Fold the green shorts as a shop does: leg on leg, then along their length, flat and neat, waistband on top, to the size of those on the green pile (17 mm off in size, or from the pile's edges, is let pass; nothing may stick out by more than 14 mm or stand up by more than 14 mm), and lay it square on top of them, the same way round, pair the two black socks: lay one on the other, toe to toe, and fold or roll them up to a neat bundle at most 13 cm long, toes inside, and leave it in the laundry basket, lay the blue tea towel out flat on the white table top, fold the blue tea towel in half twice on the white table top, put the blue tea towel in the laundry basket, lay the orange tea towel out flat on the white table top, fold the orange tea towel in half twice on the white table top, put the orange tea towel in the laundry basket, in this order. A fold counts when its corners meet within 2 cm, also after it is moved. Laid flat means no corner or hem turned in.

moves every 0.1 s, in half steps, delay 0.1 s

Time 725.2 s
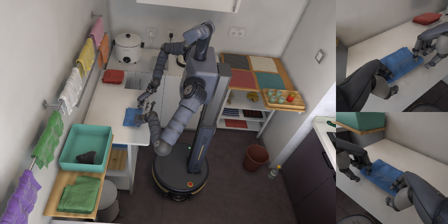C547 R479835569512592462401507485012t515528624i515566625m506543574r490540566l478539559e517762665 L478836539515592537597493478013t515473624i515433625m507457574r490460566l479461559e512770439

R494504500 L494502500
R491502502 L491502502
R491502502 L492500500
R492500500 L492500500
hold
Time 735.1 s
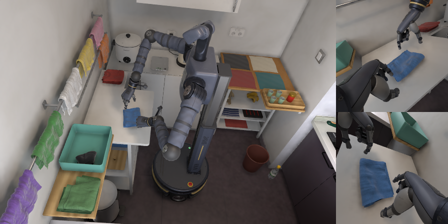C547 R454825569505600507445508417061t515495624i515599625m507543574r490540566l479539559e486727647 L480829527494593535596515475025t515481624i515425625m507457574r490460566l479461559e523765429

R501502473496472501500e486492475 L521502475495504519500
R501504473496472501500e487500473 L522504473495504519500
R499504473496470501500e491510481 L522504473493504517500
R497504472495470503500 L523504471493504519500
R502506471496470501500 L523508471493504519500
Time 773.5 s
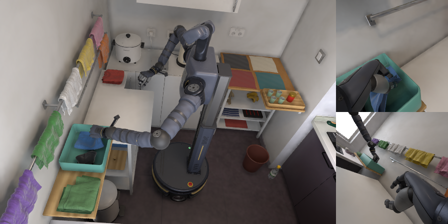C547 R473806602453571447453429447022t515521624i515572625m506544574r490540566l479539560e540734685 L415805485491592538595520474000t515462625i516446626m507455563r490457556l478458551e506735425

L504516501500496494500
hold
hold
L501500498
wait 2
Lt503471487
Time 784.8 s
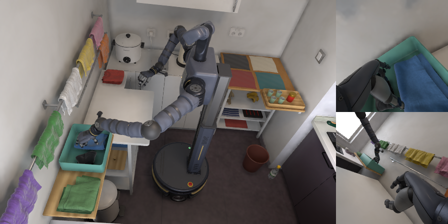C547 R473806602453571447453429447022t515521624i515572625m506544574r490540566l479539560e541734685 L402806463499600500599501512072t515512623i515395624m506457574r490460567l479461560e494728433

L500516500
L499514502
L500512500e495502505
L500512500e496496505
L500512500500502500500e496500505
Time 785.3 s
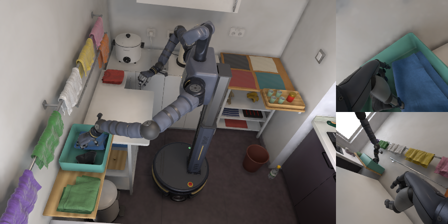C547 R473805602453571447453429447022t515521624i515572625m506544574r490540566l479539560e541734685 L402810463500600500599500512072t515512623i515395624m506457574r490460567l479461560e493730435

L499510502501506498500e497504503
L499510504501508498500
L499506504500508500500
L500506506499508502500
L500506506500508500500
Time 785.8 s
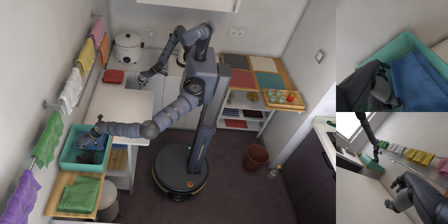C547 R473806602453571447453429447022t515521624i515572625m506544574r490540566l479539560e540734685 L401812464501600500600499506072t515512623i515395624m506457574r490460567l479461560e493730436

L500506508500508500500
L500504508500508500500
L500504508500506500500
L501502504500504500500
hold
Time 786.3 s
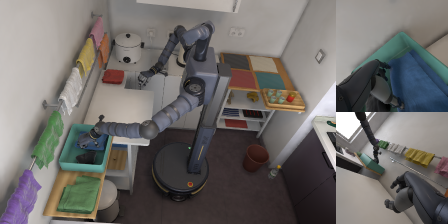C547 R473806602453571447453429447022t515521624i515572625m506544574r490540566l479539560e540734685 L401814466500600500600500500072t515512623i515395624m506457574r490460567l479461560e492731436

L500500500
hold
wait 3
L500502500
L500504500
L500506500
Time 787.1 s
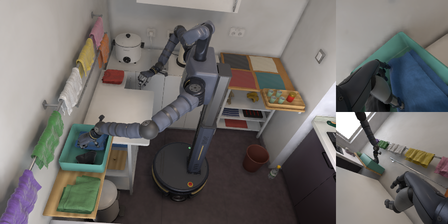C547 R473805602453571447453429447022t515521624i515572625m506544574r490540566l479539560e540734685 L401814466500600500600500499072t515512623i515395624m506457574r490460567l479461560e492731436

L500506500
L500506500
L500506500
L502506501
L502506501
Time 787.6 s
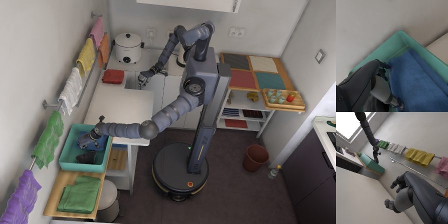C547 R473805602453571447453429447022t515521624i515572625m506544574r490540566l479539560e540734685 L401816466500600500600500499072t515512623i515395624m506457574r490460567l479461560e492732437

L500506500
L500506500
L500506500i501500500
hold
Lt501500500
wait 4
Lt501499500i500501500
Li500502500
Li500503501
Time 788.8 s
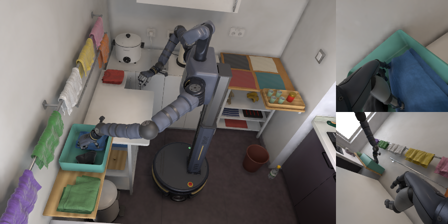C547 R473805602453571447453429447022t515521624i515572625m506544574r490540566l479539560e540734685 L401816466500600500600500499072t515513622i515394623m506457574r490460567l479461560e492733437

Lt501497500i500504501
Lt501496501i500505502
Li500507502
Lt501496501i501507502
L500502500t501497501i501507502
L501496498i501507502
L502494501
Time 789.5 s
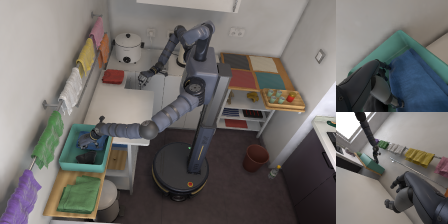C547 R473805602453571447453429447022t515521624i515572625m506544574r490540566l479539560e540734685 L401816466500600500600500499066t516509623i516400625m506457574r490460567l479461560e492733437

L499492502t499501500i500504501
L499490504t499503500
L498490508t499504499i500496499
L499492512i500491498
L498492514t500501500i500490498
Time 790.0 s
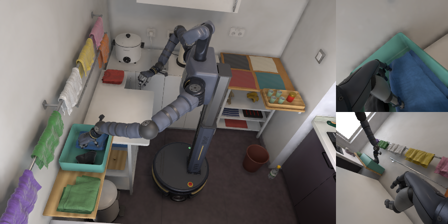C547 R473805602453571447453429447022t515521624i515572625m506544574r490540566l479539560e540734685 L401814467500600500600500499067t515511623i516403626m506457574r490460567l479461560e492732437

L499492510
L498492508
L499490504
L499488502
L502488501
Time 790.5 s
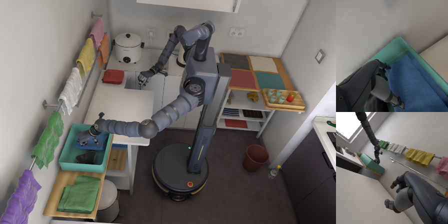C547 R473805602453571447453429447022t515521624i515572625m506544574r490540566l479539560e540734685 L401811470500600500600500499071t515512623i516396624m506457574r490460567l479461560e491731437

L502488501
L500488500
L500486500
L500490500
hold
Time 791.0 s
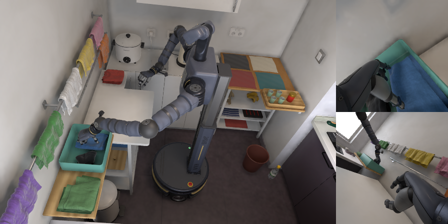C547 R473805602453571447453429447022t515521624i515572625m506544574r490540566l479539560e540734685 L401808470500600500600500499071t515512623i516396624m506457574r490460567l479461560e492729436

hold
L501490498e501490498
L503482497e504486495
L504472493e509482490
L505464491
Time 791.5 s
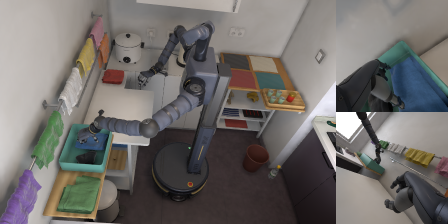C547 R473806602453571447453429447022t515521624i515572625m506544574r490540566l479539560e540734685 L401806469500600500600500499071t515512623i516396624m506457574r490460567l479461560e492728436

L505458491
L507458489
L510460488
L510464488
L507470489
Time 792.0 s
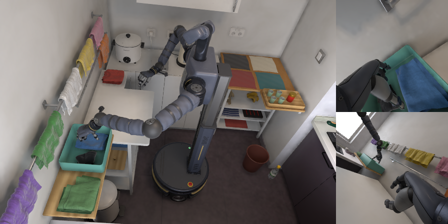C547 R473806602453571447453429447022t515521624i515572625m506544574r490540566l479539560e540734685 L402796467500600500600500499071t515512623i516396624m506457574r490460567l479461560e496723432

L506478493
L504490495
hold
hold
hold
L501502511501500502500
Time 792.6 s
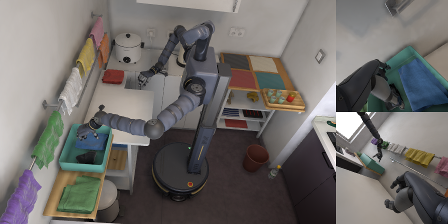C547 R473806602453571447453429447022t515521624i515572625m506544574r490540566l479539560e540734685 L404791465500600500600500499071t515512623i516396624m506457574r490460567l479461560e498722430

L504504522500502506500
L506510533500502508500
L506516537499502510500
L505522541501502511500e497508503
L504524538501502513500
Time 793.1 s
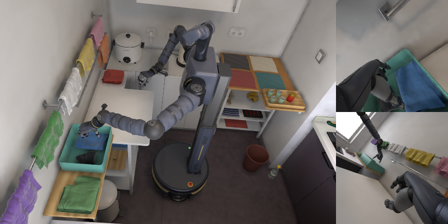C547 R473805602453571447453429447022t515521624i515572625m506544574r490540566l479539560e540734685 L404793471495600500600505498071t515512623i516396624m506457574r490460567l479461560e498723430

L506526533501502513500
L507528527501502513500
L504530522
L503534518
L502538515499500502500
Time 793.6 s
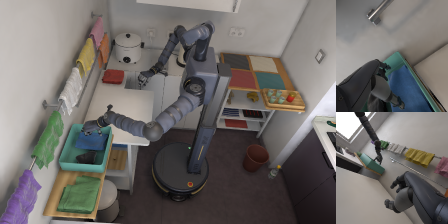C547 R473805602453571447453429447022t515521624i515572625m506544574r490540566l479539560e540734685 L405800479485599501599515496071t515512623i516396624m506457574r490460567l479461560e497728432

L503540513
L502532507
L501524502
L502512501
hold
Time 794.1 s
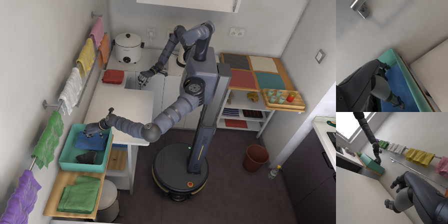C547 R473806602453571447453429447022t515521624i515572625m506544574r490540566l479539560e540734685 L406809482484599500599516496071t515512623i516396624m506457574r490460567l479461560e495733434

hold
L500502500
L500506500
L500508500
L500510500
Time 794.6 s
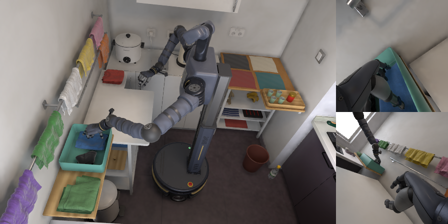C547 R473806602453571447453429447022t515521624i515572625m506544574r490540566l479539560e540734685 L406810482484599501599516496071t515512623i516396624m506457574r490460567l479461560e495734434

L500510500
L500510500e497498503
L500508500
L500508500
L500510500
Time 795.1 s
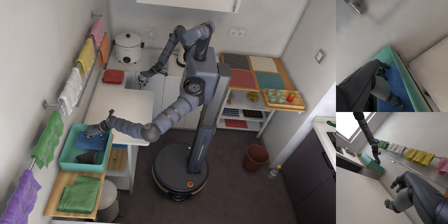C547 R473805602453571447453429447022t515521624i515572625m506544574r490540566l479539560e540734685 L406813482484599500599516496071t515512623i516396624m506457574r490460567l479461560e494734435

L500506500
hold
hold
L500504500
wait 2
L501504502
L500504506
L500504508
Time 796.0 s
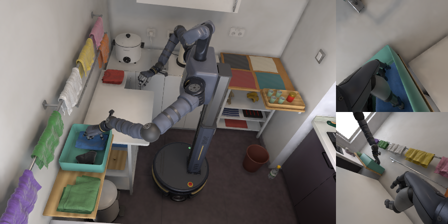C547 R473805602453571447453429447022t515521624i515572625m506544574r490540566l479539560e540734685 L406814482484599500599516496071t515512623i516396624m506457574r490460567l479461560e494735435

L500504508
L500502508t502499500
L499502510
L499504510t503499500
L500504508t503499501
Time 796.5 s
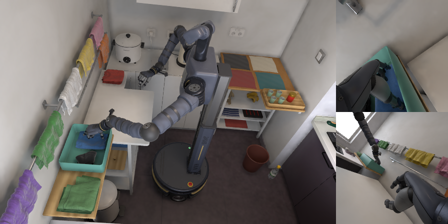C547 R473805602453571447453429447022t515521624i515572625m506544574r490540566l479539560e540734685 L406814485484599500599516496071t514513622i516396624m506457574r490460567l479461560e493735436

hold
Lt504498501
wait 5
Lt503498500
hold
Lt503497500
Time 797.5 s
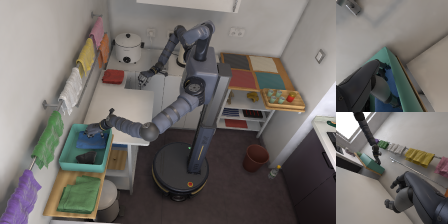C547 R473805602453571447453429447022t515521624i515572625m506544574r490540566l479539560e540734685 L406814485485599500599515496071t515513623i516396624m506457574r490460567l479461560e493736437

hold
L499500502t501488504i499504501
L498492501t499481503i499512501
L498480499t499483501i499512500
L499466498t499491499i500509499
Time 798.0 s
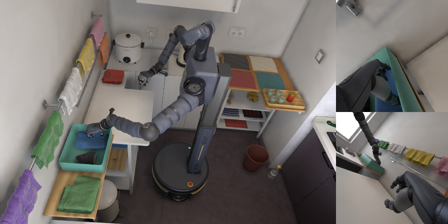C547 R473805602453571447453429447022t515521624i515572625m506544574r490540566l479539560e540734685 L406813486485599500599515496059t516503625i515402626m506457574r490460567l479461560e493735437

L501456496501502502500t499494499i500509499
L503452488501504504500t500489500i500512500
L506452479500506506500t500488500i500513500e521472475
L507456467500506506500t500490500i500511500
L507458458500506506500t500499500i500504500r500500499
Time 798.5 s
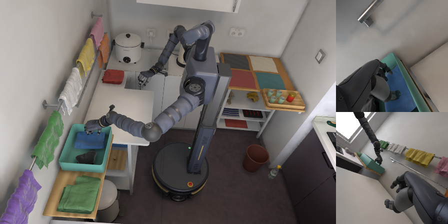C547 R473806602453571447453429447022t515521624i515572625m506544574r490540566l479539560e540734685 L406802483481598501598519494031t515485625i515421625m506457574r490460567l479461560e496730432

L509458459502506507500t501491498i501511498m500500497r500500497l500500498
L509456459502506507500t500498500i500502500m500499500r500500499l500501500
L510456463502508507500t501493499i501508499m500500499l500500499
L510456470502508509500t500502501i500497501m500500502r500500501l500500501
L511458476501510511500
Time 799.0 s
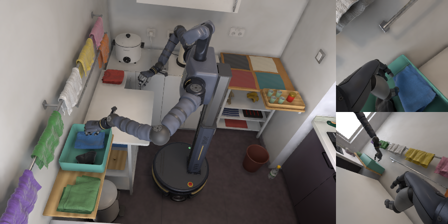C547 R473805602453571447453429447022t515521624i515572625m506544574r490540566l479539560e540734685 L408790473475597504596525488019t515477624i515430625m506456573r490460565l479461559e506725424

L510460478501510513500i499496501
L509468484501508511500
L508478488502506507500
L504488495
L501496498
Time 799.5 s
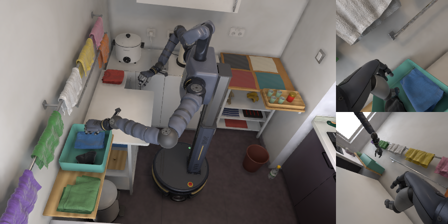C547 R473805602453571447453429447022t515521624i515572625m506544574r490540566l479539560e540734685 L410782468467594507592534482022t515479625i515428626m506457574r490460566l479461559e515723419

hold
hold
L502504507502498499500
L504508516506496500500
L504514524509494498500
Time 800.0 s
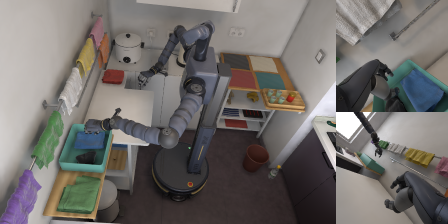C547 R473805602453571447453429447022t515521624i515572625m506544574r490540566l479539560e540734685 L410781468467594508592534482022t515479625i515428626m506457574r490460566l479461559e515723419

L504520530511492497500
L506524533513492497500
L506528533514492495500
L506528531514492495500e485516510
L505532528513490497500e485516510
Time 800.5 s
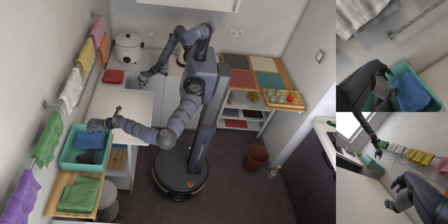C547 R473806602453571447453429447022t515521624i515572625m506544574r490540566l479539560e540734685 L412786476468594516594533491022t515479625i515428626m506457574r490460566l479461559e512727420

L503534526513490497500
L503536526514492495500
L504536522511494497500
L504540522509494498500
L502542521
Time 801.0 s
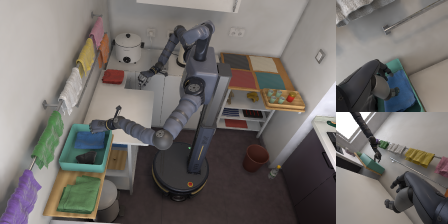C547 R473806602453571447453429447022t515521624i515572625m506544574r490540566l479539560e540734685 L413796484470592524595530503022t515479625i515428626m506457574r490460566l479461559e509733423

L503546519
L502546515
L500544508
L501534504
L502526501
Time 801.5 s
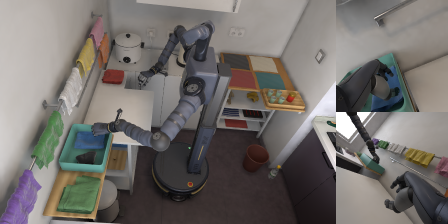C547 R473806602453571447453429447022t515521624i515572625m506544574r490540566l479539560e540734685 L413807488470592526595530505022t515479625i515428626m506457574r490460566l479461559e506741426

hold
L500504500
hold
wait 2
L500504500
L500508500
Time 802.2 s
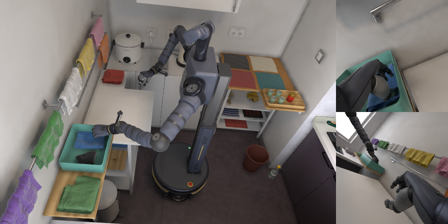C547 R473806602453571447453429447022t515521624i515572625m506544574r490540566l479539560e540734685 L413811488470592526595530505022t515479625i515428626m506457574r490460566l479461559e506743427

L500508500
L500508500
L500510500
L500510500
L500510500
